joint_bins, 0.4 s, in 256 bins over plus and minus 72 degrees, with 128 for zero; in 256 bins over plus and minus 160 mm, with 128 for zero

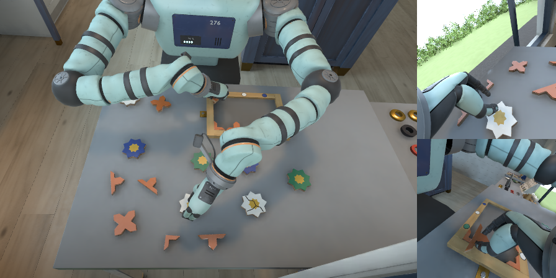R joints 80 40 -59 124 117 -73 36, 297 46 914, -41 1 -91, 4 100 -1, 7, tips 12 26 104, 14 54 105, 6 38 53. L joints 94 35 -68 72 94 -61 61, 652 -29 914, -14 -31 -94, -94 35 2, 11, tips 13 -23 104, 13 -56 105, 5 -36 62. Torso joints 167. Base. Camera 843 -24 1482, -56 7 -83, 1 100 7

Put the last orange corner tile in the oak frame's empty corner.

133 108 120 116 116 131 133 0 129 128 129 128 128 128 128 128 128 131 107 126 92 118 135 140 34 128 128 128 128 128 128 128 128 128 128 128 128 128
